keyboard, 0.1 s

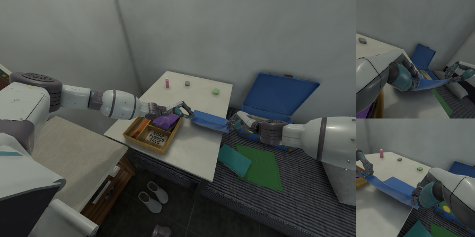R 303 556 429, -30 92 23, 19 -18 97, 0, tips 22 50 154, 32 65 156, 7 62 153. L 84 563 517, 83 44 -35, -46 17 -87, 0, tips 18 -48 153, 30 -63 154, 4 -63 156. Base. Head 22 49. Camera 689, 0 75 66, 100 0 0

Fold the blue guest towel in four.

R> d2 f2 w4 k1 L> d1 f1 w4 k1
